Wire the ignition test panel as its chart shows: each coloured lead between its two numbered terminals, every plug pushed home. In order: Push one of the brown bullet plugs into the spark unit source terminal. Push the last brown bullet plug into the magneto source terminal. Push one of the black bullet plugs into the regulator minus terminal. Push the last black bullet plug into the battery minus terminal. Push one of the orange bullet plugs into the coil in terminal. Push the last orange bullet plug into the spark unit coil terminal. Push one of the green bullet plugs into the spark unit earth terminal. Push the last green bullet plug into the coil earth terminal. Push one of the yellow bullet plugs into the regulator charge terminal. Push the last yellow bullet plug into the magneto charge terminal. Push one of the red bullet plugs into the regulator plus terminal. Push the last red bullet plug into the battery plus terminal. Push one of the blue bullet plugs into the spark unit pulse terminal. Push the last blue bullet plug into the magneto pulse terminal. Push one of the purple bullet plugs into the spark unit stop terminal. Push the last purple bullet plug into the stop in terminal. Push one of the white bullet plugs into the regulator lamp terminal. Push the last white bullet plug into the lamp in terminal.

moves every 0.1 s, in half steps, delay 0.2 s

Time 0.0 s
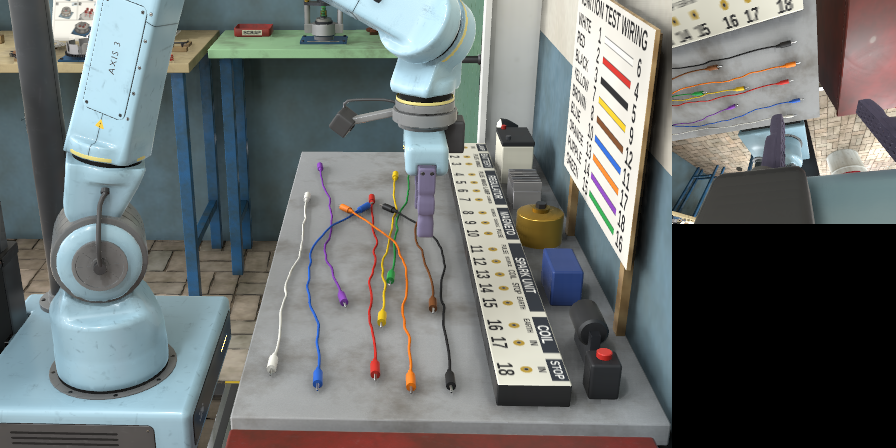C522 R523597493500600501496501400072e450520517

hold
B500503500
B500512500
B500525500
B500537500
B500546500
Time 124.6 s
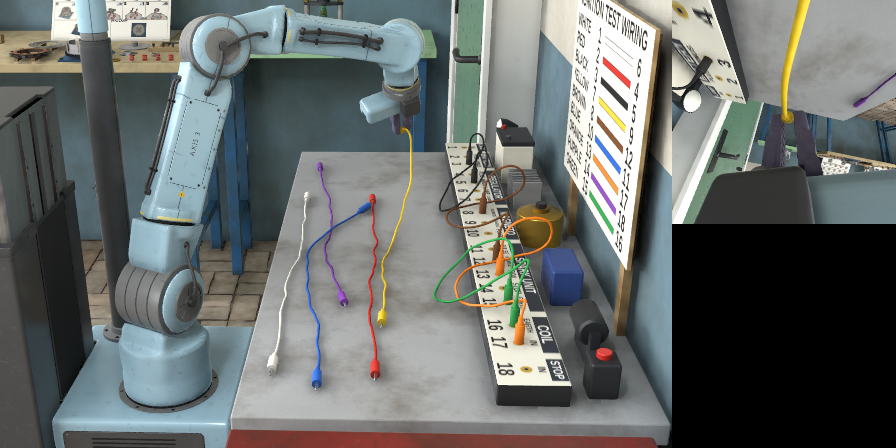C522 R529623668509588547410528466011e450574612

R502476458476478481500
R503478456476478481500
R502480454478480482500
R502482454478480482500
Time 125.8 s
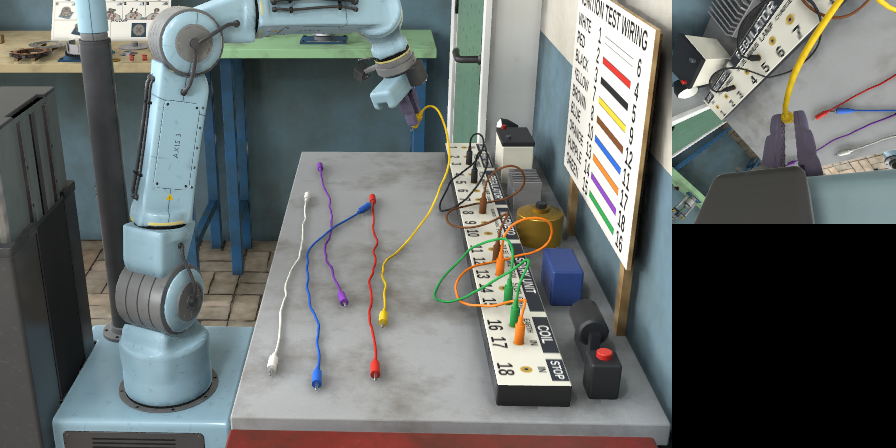C522 R533612638537592511455528415011e441569598

R535518471477478479500
R536522478479478480500
R538528484479480480500
R539530491479480480500
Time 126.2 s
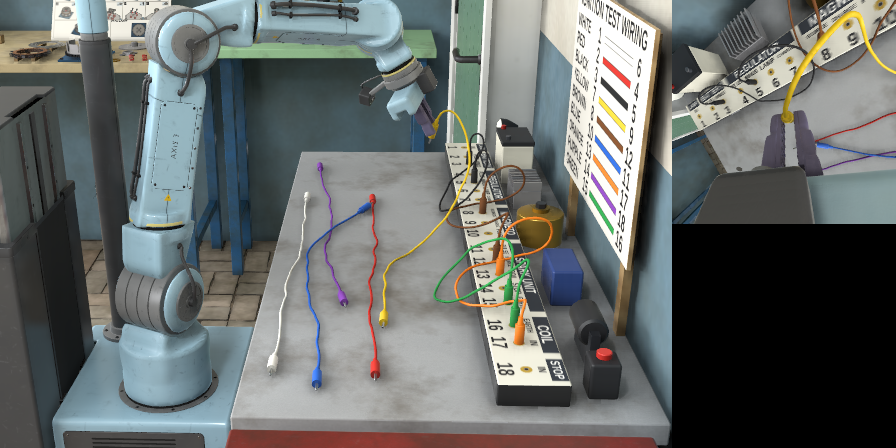C522 R540615630549587503473519405011e440568596

R539532495479480480500
R540534496478480482500
R548544498484486487500
R553552498493492492500
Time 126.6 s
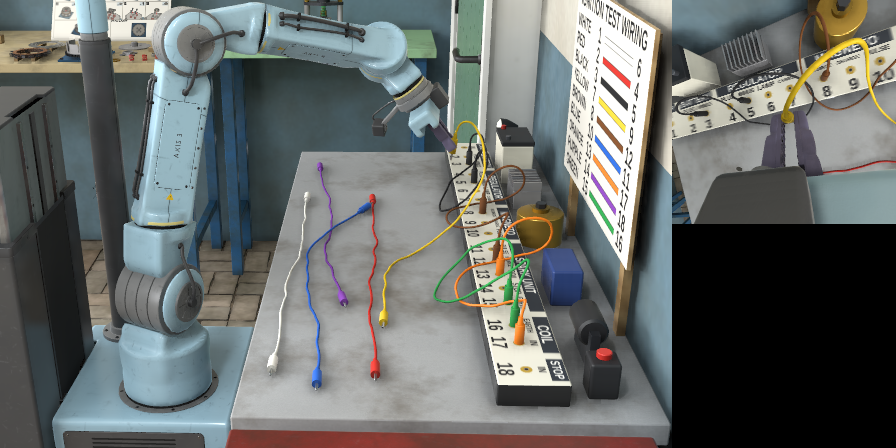C522 R549622628562579498490505401011e442569598

R545552496e535518541
R529542497e526514532
R512528502e517508516
R505516498
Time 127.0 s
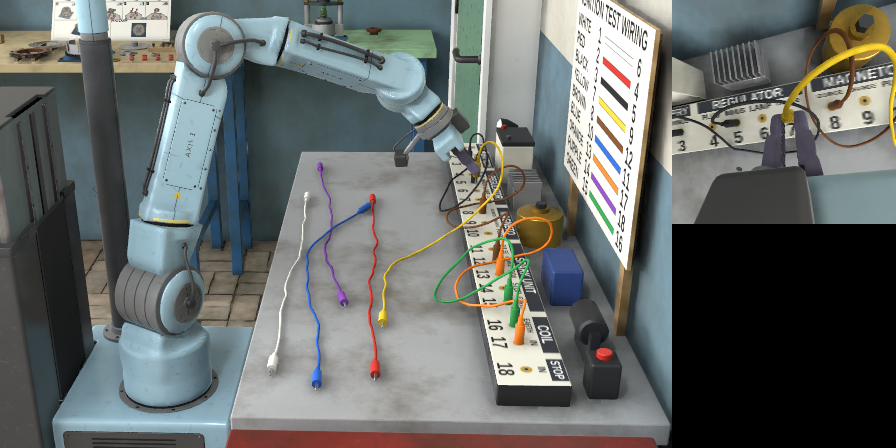C522 R559632628566575498496500400011e449572606

R500508500
R500506500
hold
hold
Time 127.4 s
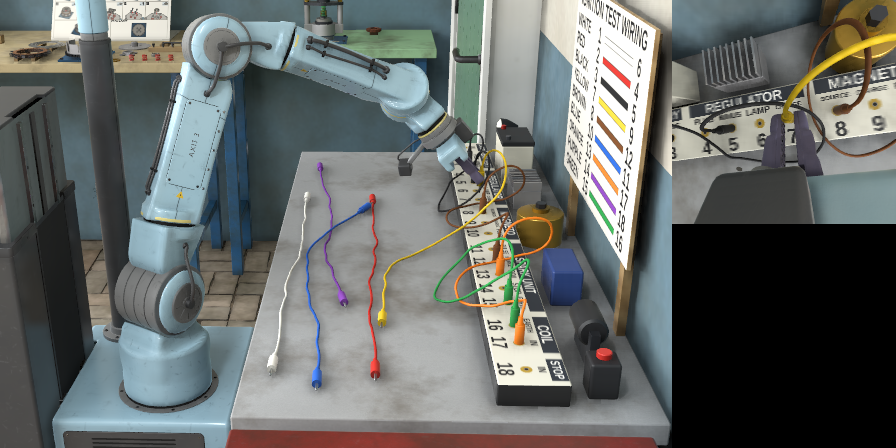C522 R560636628566575498496500400011e451573608

hold
R501506503
R501512503
R501514503
R500512500
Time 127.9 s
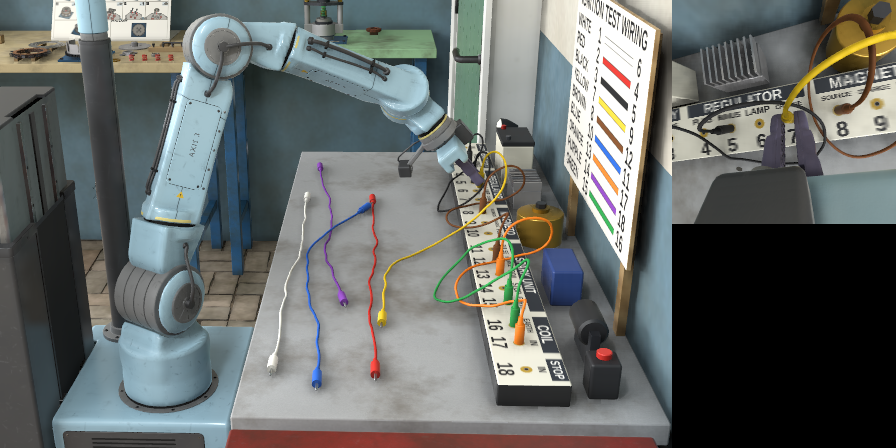C522 R560637628566575498496500400011e451573609

R500512500
R500512500
R500510500
R500512500
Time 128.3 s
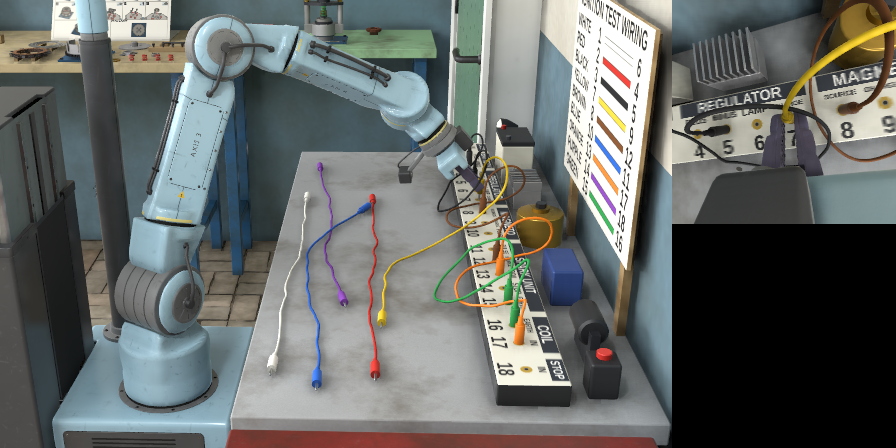C522 R560640628566575498496500400011e452574610

hold
R500506500499500502500
hold
hold
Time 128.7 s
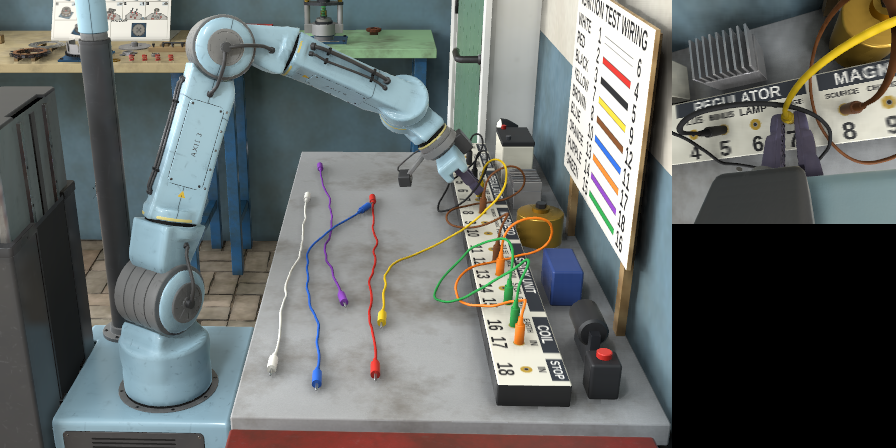C522 R560641628566575497496500400011e452574610

R500510500
R500514500
R500522500
R500526500
R500526500
hold
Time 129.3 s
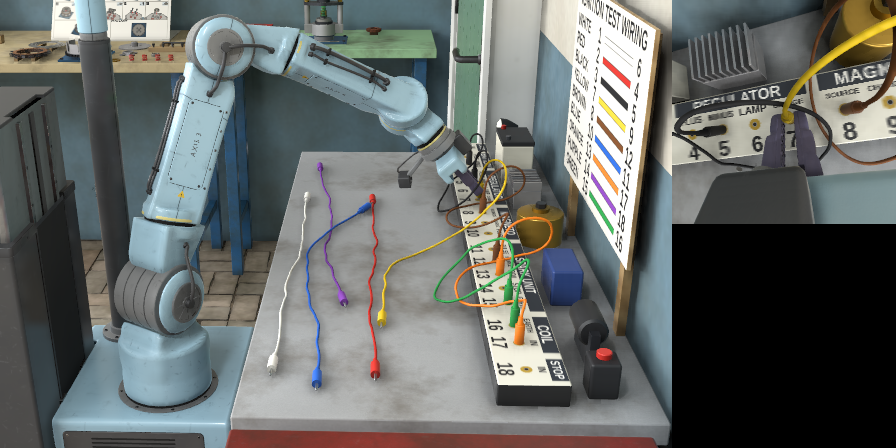C522 R560641628567574498496500400011e452574611

R500518500
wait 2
R500510500
R500504500
R500500500
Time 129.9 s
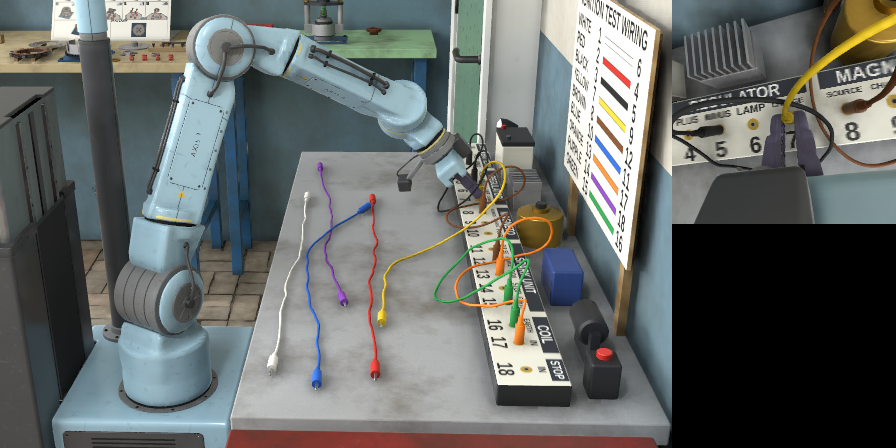C522 R560642628567574498496500400011e452574611

R500498500
hold
hold
R500498500500500500510
